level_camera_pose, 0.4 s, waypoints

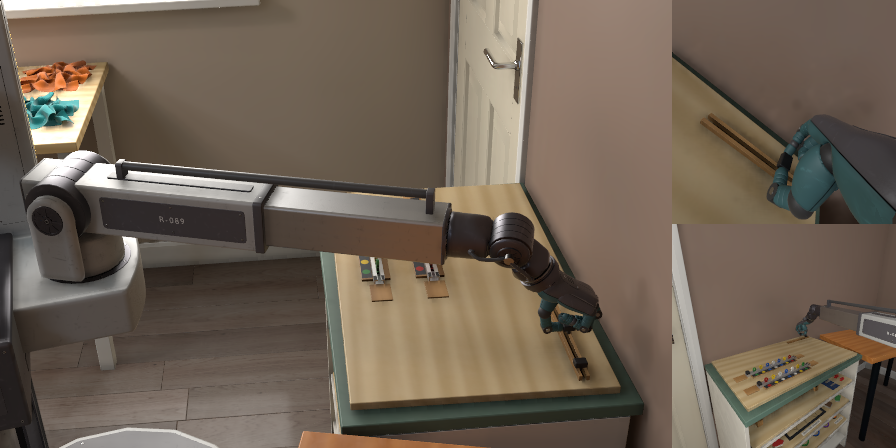R 363 961 1278, 1 100 0, 100 -1 6, 2, tips 18 31 103, 18 63 105, 7 32 76, -9 28 69, -17 30 59. Base. Camera 1793, -2 50 87, 100 3 0
R591740569501600500600499506002t500500500i500500500m500500500r500500500l500500500 B500500500

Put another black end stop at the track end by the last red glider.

R575735586501600501600499506000t501503499i501495498m500500499r500501498l500501501
